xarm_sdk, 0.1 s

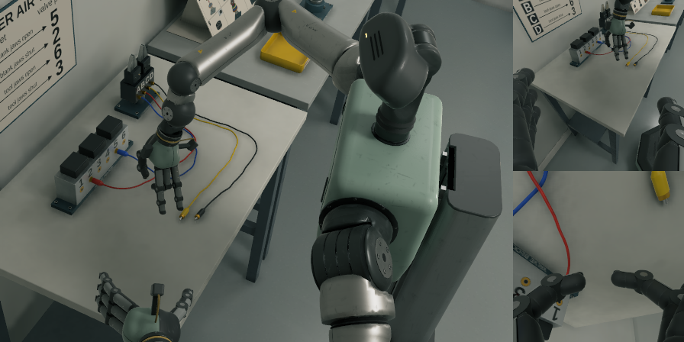R 548 -173 89, 23 15 -96, -76 64 -9, 24, tips 0 -22 129, 23 103 129, 0 20 131, -23 96 135. L 398 287 321, 39 -84 -37, -92 -35 -18, 126, tips 0 76 145, 23 -74 147, 0 -74 147, -23 -74 147. Base. Camera 178 942 1333, 7 -71 -70, -97 -22 12
right.set_servo_cartesian([547.6, -172.6, 88.6, -174.9, 15.4, -128.8])
right.set_gripper_position(165)
right.move_thumb(0.0, -22.0, 129.0)
right.move_index(23.0, 102.6, 129.1)
right.move_middle(0.0, 20.1, 130.7)
right.move_ring(-23.0, 96.3, 134.6)
left.set_servo_cartesian([398.3, 287.0, 320.6, -153.9, -65.8, -93.4])
left.set_gripper_position(850)
left.move_thumb(0.0, 75.8, 144.9)
left.move_index(23.0, -74.1, 146.5)
left.move_middle(0.0, -74.1, 146.5)
left.move_ring(-23.0, -74.1, 146.5)
base.move(0.0, 0.0, 0.0)

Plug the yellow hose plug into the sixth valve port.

right.set_servo_cartesian([508.4, -175.2, 82.7, -175.0, 9.5, -110.3])
right.set_gripper_position(162)
right.move_thumb(0.0, -22.1, 129.2)
right.move_index(23.0, 102.0, 129.3)
right.move_middle(0.0, 20.5, 130.1)
right.move_ring(-23.0, 100.7, 130.4)
left.set_servo_cartesian([398.8, 287.4, 320.3, -153.8, -65.7, -93.4])
